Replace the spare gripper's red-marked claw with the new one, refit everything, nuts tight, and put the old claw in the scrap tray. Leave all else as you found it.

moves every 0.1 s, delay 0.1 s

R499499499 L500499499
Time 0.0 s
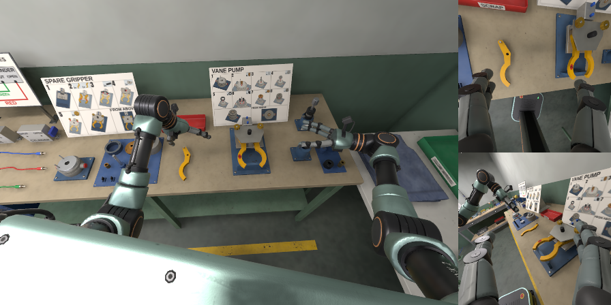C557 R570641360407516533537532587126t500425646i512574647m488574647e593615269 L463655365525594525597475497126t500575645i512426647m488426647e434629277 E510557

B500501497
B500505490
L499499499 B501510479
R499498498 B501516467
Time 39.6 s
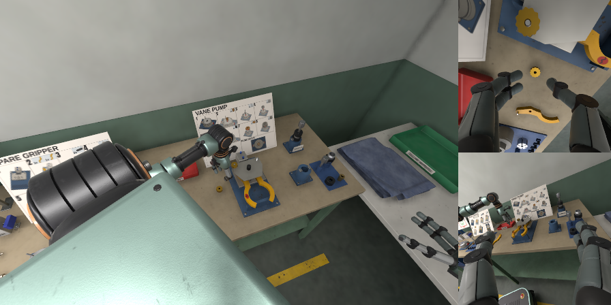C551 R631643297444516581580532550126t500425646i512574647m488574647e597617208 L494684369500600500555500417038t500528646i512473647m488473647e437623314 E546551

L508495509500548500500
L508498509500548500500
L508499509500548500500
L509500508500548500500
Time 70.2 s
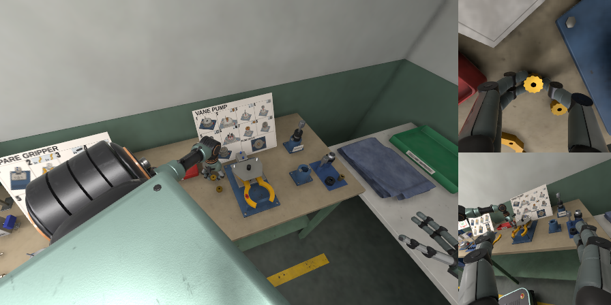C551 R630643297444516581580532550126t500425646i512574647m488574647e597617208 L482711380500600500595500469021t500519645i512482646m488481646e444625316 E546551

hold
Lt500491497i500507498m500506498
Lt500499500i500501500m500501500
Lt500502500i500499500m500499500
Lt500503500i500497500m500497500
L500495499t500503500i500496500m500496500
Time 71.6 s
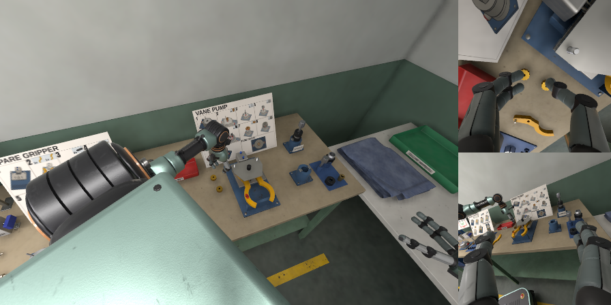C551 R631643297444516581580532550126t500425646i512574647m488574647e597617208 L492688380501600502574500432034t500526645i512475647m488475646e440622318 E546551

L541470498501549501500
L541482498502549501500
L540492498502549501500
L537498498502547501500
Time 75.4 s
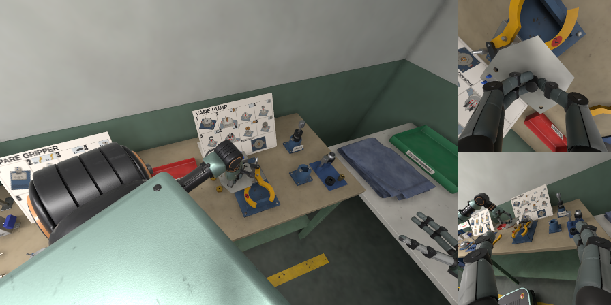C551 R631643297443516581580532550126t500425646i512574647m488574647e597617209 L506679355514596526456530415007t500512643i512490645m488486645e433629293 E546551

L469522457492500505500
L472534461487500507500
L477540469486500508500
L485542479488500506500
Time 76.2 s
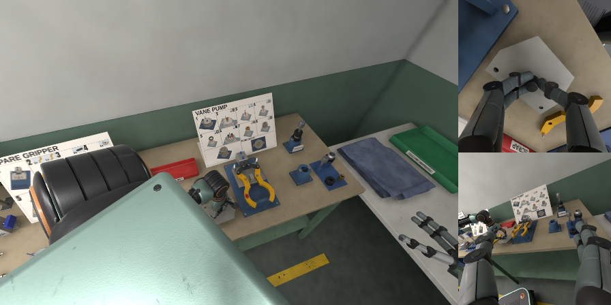C551 R631643297444516581580532550126t500425646i512574647m488574647e597617209 L492705336502600504453505412007t500512643i512490645m488486645e431630282 E546551

L499510499
L499503500
Lt500471483m500528485
hold
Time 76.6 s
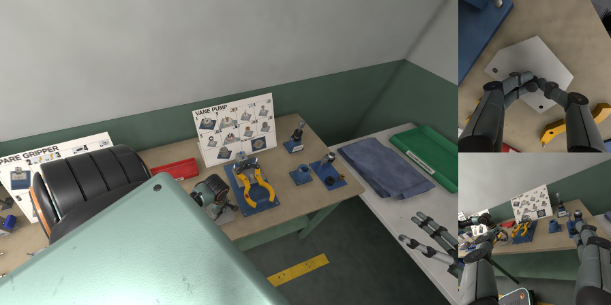C551 R631643297444516581580532550126t500425646i512574647m488574647e597617209 L492709336502600505453505412007t500512643i512490645m488486645e433631281 E546551

L500499499
L500500499t500478488i500515493m500522490
Lt500492496i500505498m500508497
Lt500501500i500499500m500499500
Lt500502500i500498500m500498500
L499499499t500503500i500497500m500497500
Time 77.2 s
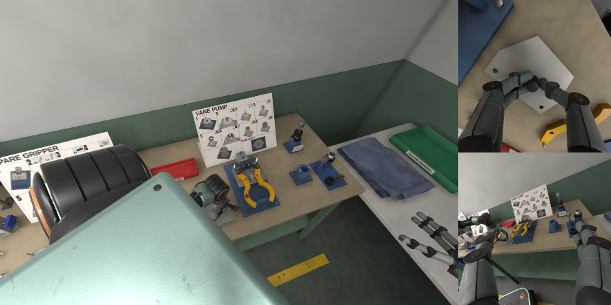C551 R631643297444516581580532550126t500425646i512574647m488574647e597617209 L492709336502600505453505412011t500515644i512489645m488484646e434631281 E546551

L499495500t500503500i500496500m500497500
L499489500t500506501i500491501m500495500
L499479500i500491501m500495501
L500470501501502499500t500504501i500494501m500497501
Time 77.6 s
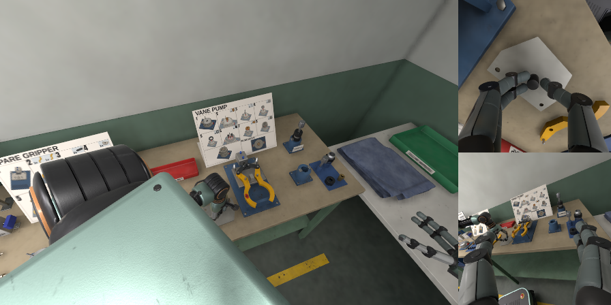C551 R631643297444516581580532550126t500425646i512574647m488574647e597617209 L492705336502600504454505412022t500520645i512481646m488480646e432630282 E546551

L503462508505510498500t500503501
L508458517509520498500
L515456529515532499500
L520459538518541500500
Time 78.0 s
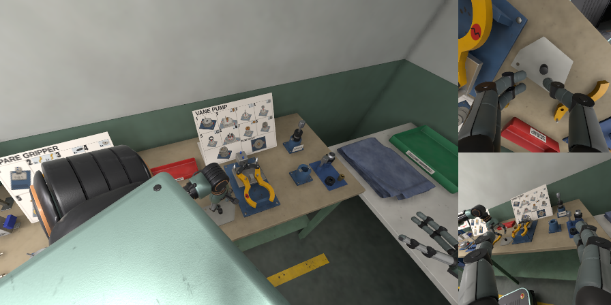C551 R631643297444516581580532550126t500425646i512574647m488574647e597617209 L496689343507598516432516429026t500522646i512479646m488478647e427628287 E546551

L523468543515546504500
L523478545511548508500
L523489545504547511500
L522496544499546513500
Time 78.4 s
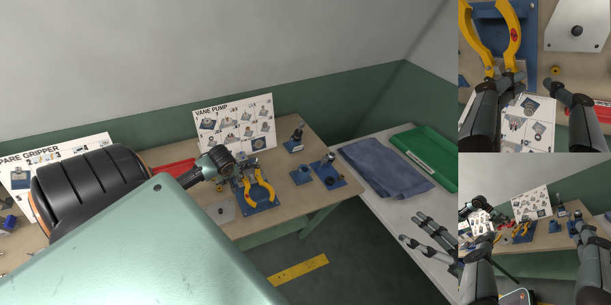C551 R631643297444516581580532550126t500425646i512574647m488574647e597617209 L505679362512596524402515488026t500522646i512479646m488478647e434628300 E546551

L523498544494547512500
L522499541491545511500
L518501534490537508500
L514504526489529506500
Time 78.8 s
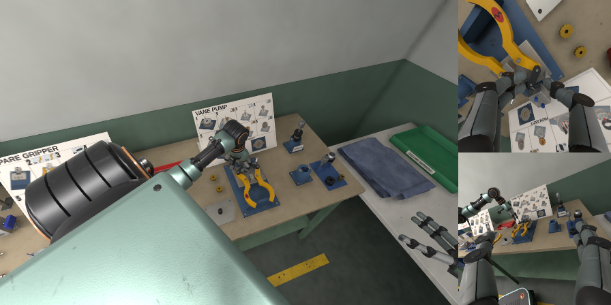C551 R630643297444516581580532550126t500425646i512574647m488574647e597617208 L514679378507600506412504547026t500522646i512479646m488478647e456627316 E546551

L507514515492518503500
L503523506496509501500
L499527500
L499524499
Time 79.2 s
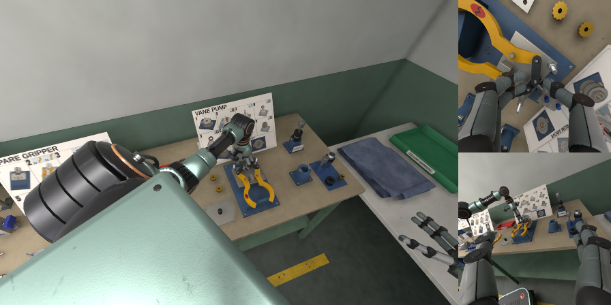C551 R630643296444516581580532550126t500425646i512574647m488574647e596617208 L516686382504600496421506561026t500522646i512479646m488478647e464624321 E546551

L500518499
L500510500500500500500
L499505500
hold
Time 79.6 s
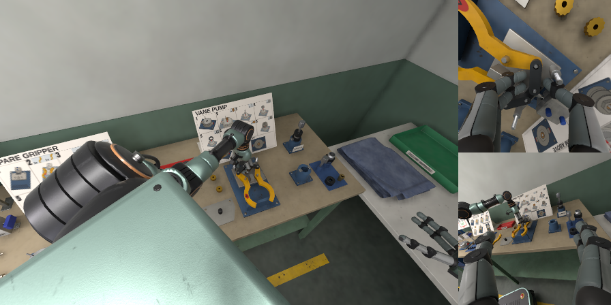C551 R630643297444516581580532550126t500425646i512574647m488574647e597617208 L516694383504600496421506561026t500522646i512479646m488478647e467625321 E546551

hold
hold
hold
hold
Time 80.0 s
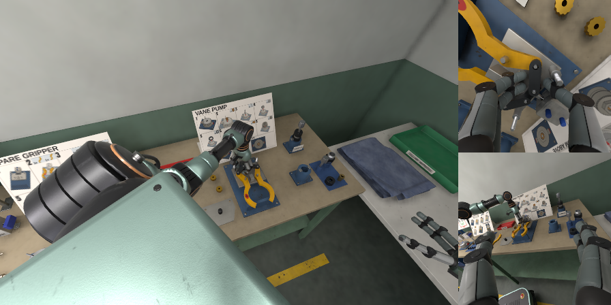C551 R630643297444516581580532550126t500425646i512574647m488574647e597617208 L516694383504600496421506561026t500522646i512479646m488478647e467625321 E546551

hold
Lt500495500i500504500m500505500
hold
Lt500495500i500504500m500505500
Lt500495500i500504500m500505500
Lt500495500i500504500m500505500
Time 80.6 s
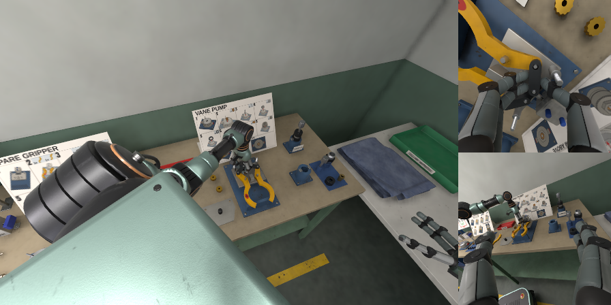C551 R630643297444516581580532550126t500425646i512574647m488574647e597617208 L516694383504600496421506561017t500517646i512483646m488483647e467625321 E546551

Lt500499500i500504500m500505500
Lt500494498i500503499m500504498
Lt500481491i500513495m500515494
Lt500468482i500522489m500523488
Lt500465478i500526487m500527486
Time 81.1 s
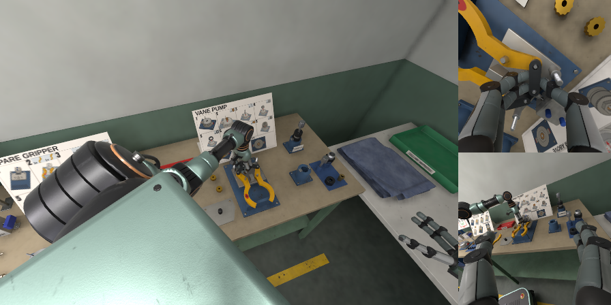C551 R630643297444516581580532550126t500425646i512574647m488574647e597617208 L516694383504600496421506561012t500514645i512485646m488485647e467625321 E546551

Li500527487m500528486
Lm500528486
hold
hold
L500495499
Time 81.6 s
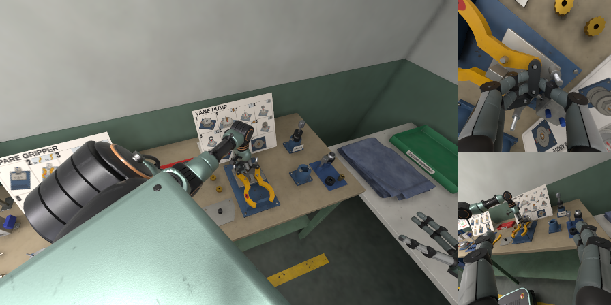C551 R630643297444516581580532550126t500425646i512574647m488574647e597617208 L516694383504600496421506561011t500514645i512485646m488486646e467625321 E546551

L500492499
L500485499
L499480498
L500477498500497500500
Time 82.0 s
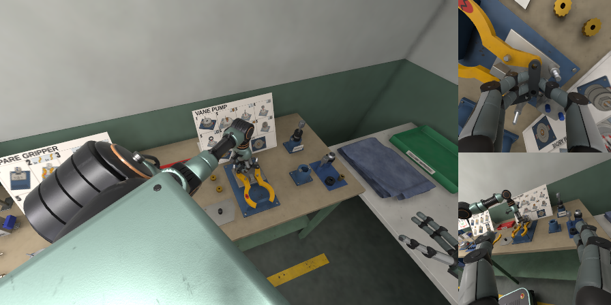C551 R630643297444516581580532550126t500425646i512574647m488574647e597617208 L516689382504600496421506561011t500514645i512485646m488486646e465625321 E546551

L502478496500492500500
L506485492500481501500
L510492488500469501500
L514498484500460500500
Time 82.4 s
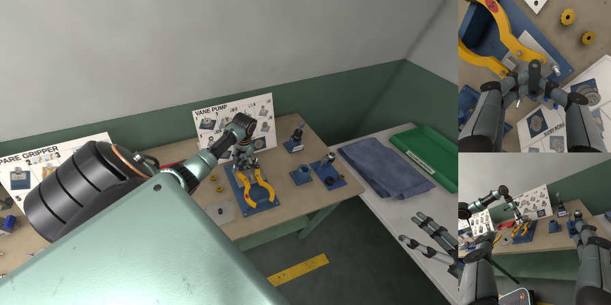C551 R630643297444516581580532550126t500425646i512574647m488574647e597617208 L519683380504600498408505539011t500514645i512485646m488486646e465625319 E546551

L516500483500455500500
L516503483500457500500
L513506486500463500500
L508513490500474499500
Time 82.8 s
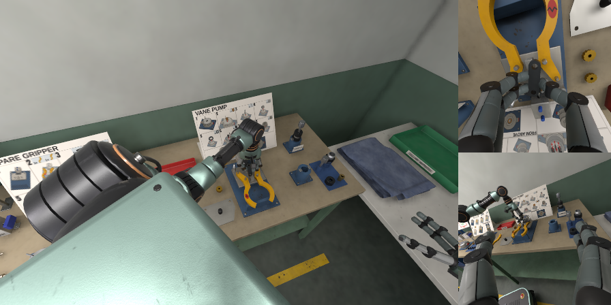C551 R630643297444516581580532550126t500425646i512574647m488574647e597617208 L524684374505600500401505487011t500514645i512485646m488485646e468628315 E546551

L504518494500483499500
L501516497500492500500t500468480i500527486
L500510499
hold
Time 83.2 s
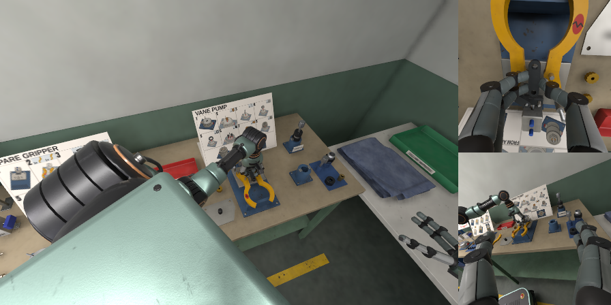C551 R630643297444516581580532550126t500425646i512574647m488574647e597617208 L526690372505600501406505467011t500514645i512485646m488486646e470629312 E546551

L499500499
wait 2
L499500499t500482492i500514494m500515494
Lt500501500i500501500m500501500
Lt500501500i500499500m500499500
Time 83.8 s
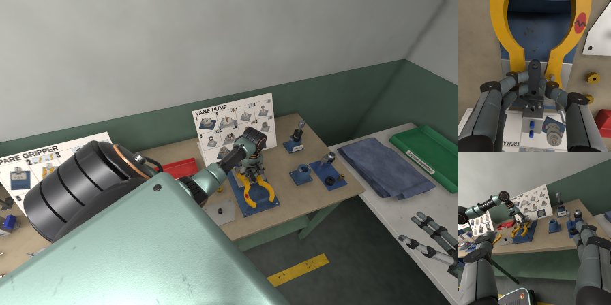C551 R630643297444516581580532550126t500425646i512574647m488574647e597617208 L526691373505600501406505467012t500514645i512485646m488485647e471629312 E546551

L499499499t500502500i500497500m500497500
L499495499t500503500i500496500m500496500
L499490499t500507500i500493500m500493500
L498482498500502500500t500507500
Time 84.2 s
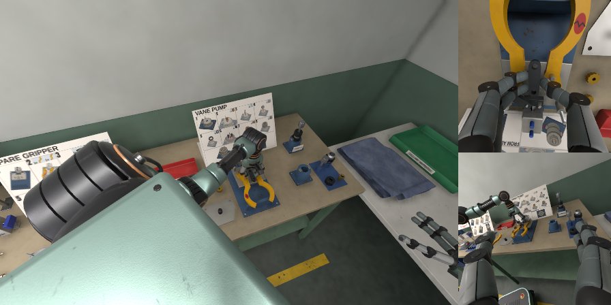C551 R630643297444516581580532550126t500425646i512574647m488574647e597617208 L526690372505600501406505467018t500517645i512482646m488482647e471629312 E546551

L497478495500505500500i500497500m500496500
L494482485500516500500
L491491474500528500500
L488498467500536500500
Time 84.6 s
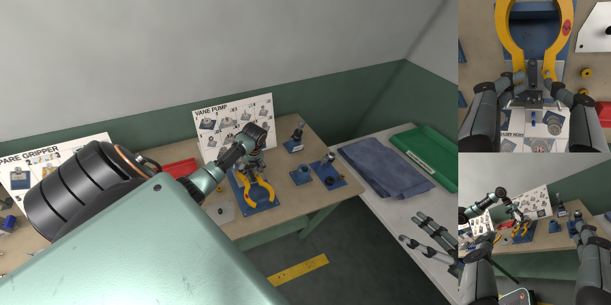C551 R630643297444516581580532550126t500425646i512574647m488574647e597617208 L525683370505600501403505476029t500524645i512477646m488477647e468630311 E546551

L488502467500537500500
L490512474500529500500
L494522483500519500500
L497526493500509500500
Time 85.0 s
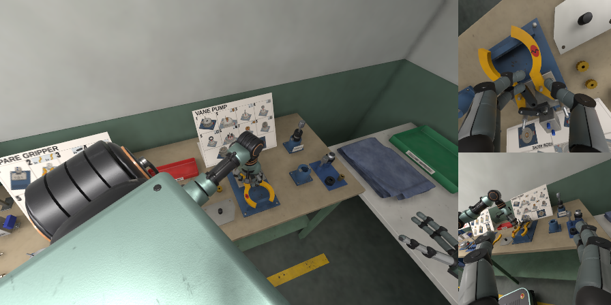C551 R630643297444516581580532550126t500425646i512574647m488574647e597617208 L521685358505600499403505524030t500524645i512477646m488477647e462633303 E546551

L499525497
L499518500
L499511500
hold
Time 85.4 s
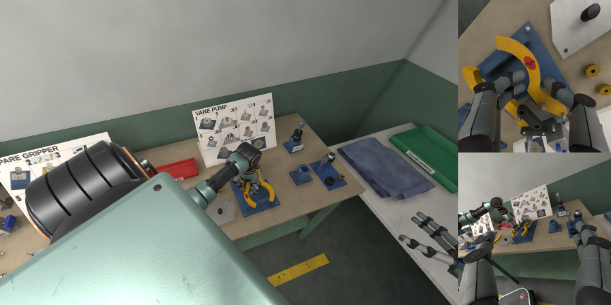C551 R630643297444516581580532550126t500425646i512574647m488574647e597617208 L521695356505600498405505532030t500524645i512477646m488477647e462634300 E546551

L499500499
hold
hold
hold
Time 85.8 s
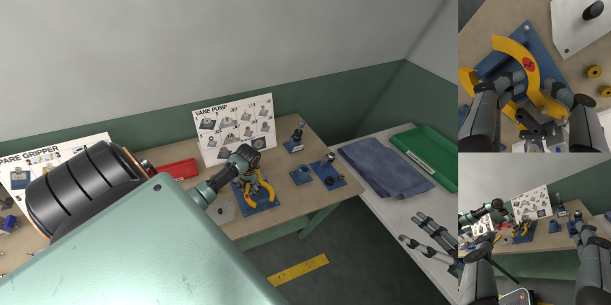C551 R630643297444516581580532550126t500425646i512574647m488574647e597617208 L520696356505600499405505532030t500524645i512477646m488477647e462634300 E546551

Lt500496500i500504500m500506500
hold
Lt500496500i500504500
Lt500496500i500504500m500506499
Lt500496500i500504500m500501499
Lt500496500i500504500
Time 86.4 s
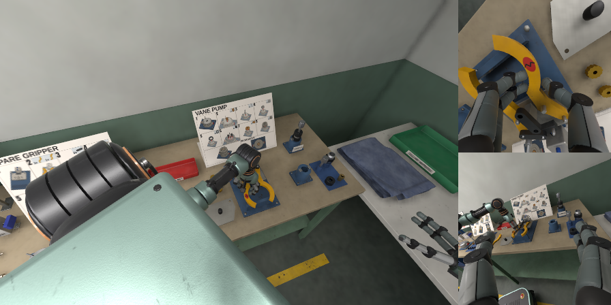C551 R630643297444516581580532550126t500425646i512574647m488574647e597617208 L520696356505600499405505532020t500520645i512481646m488482647e462634300 E546551

Lt500496500i500504500m500499500
Lt500494498i500504499m500506499
Lt500481491i500515494m500516494
Lt500470483i500524488m500525489
Lt500468480i500527486m500527487
Lt500468480i500527486m500527487
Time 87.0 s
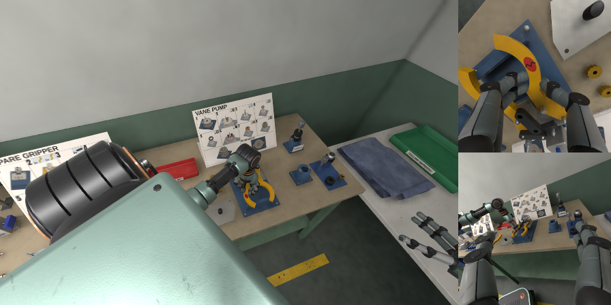C551 R630643297444516581580532550126t500425646i512574647m488574647e597617208 L520696356505600499405505532013t500515644i512485646m488484646e462634299 E546551

Li500527487
Lt500469481
hold
L500497499
L500495499
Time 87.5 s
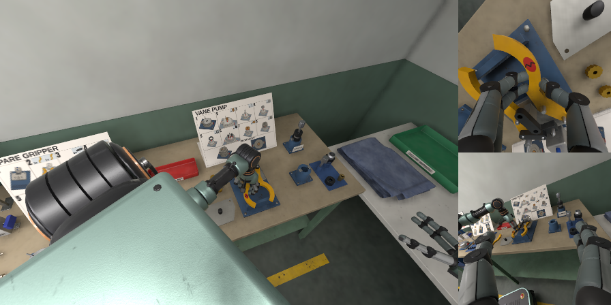C551 R630643297444516581580532550126t500425646i512574647m488574647e597617208 L520696356505600498405505532012t500514644i512485646m488484646e462634299 E546551

L499490500
L499484500
L499478499
L499472499
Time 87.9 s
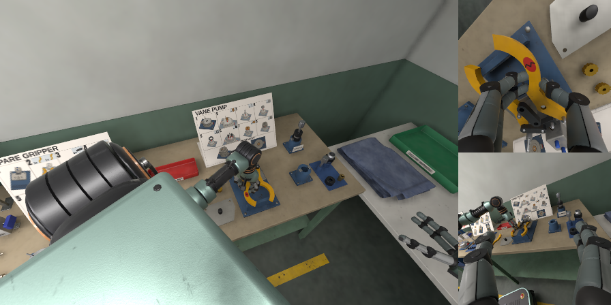C551 R630643297444516581580532550126t500425646i512574647m488574647e597617208 L520692356505600499405505532012t500514644i512485646m488484646e461634300 E546551

L496469501500499500500
L490469503500495500500
L478477507500489500500
L464487512499483501500
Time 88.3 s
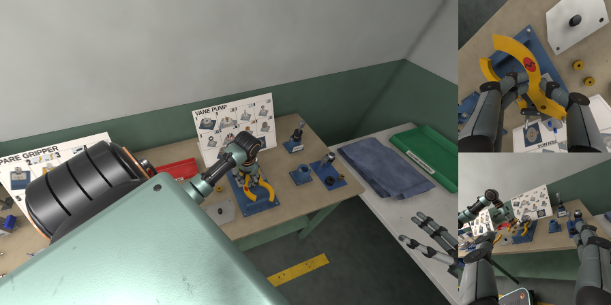C551 R630643297444515581580532550126t500425646i512574647m488574647e596617208 L516679357505600499403505525012t500514644i512485646m488484646e455632304 E546551

L453495516499478501500
L448498519500474501500
L447499518500474500500
L447499518500474500500
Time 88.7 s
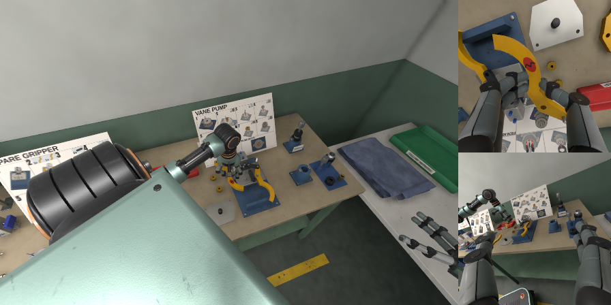C551 R630643297444516581580532550126t500425646i512574647m488574647e597617208 L497678365504600500401504490012t500514644i512485646m488484646e433622313 E546551

L448498518500474501500
L447498519501473501500
L447499518501473500500
L448499517500474500500
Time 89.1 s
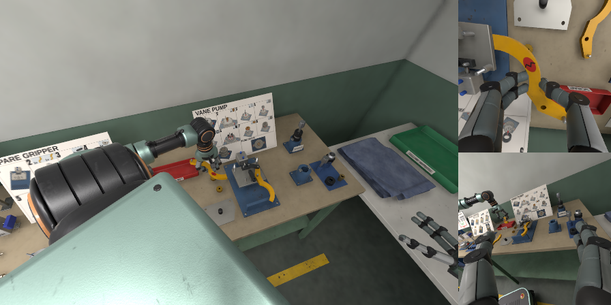C551 R631643297443516581580532550126t500425646i512574647m488574647e597617208 L475678373503600502411503454012t500514644i512485646m488484646e413602322 E546551

L447499518500473500500
L448501518501474500500
L448508518501474500500
L447519519501473500500
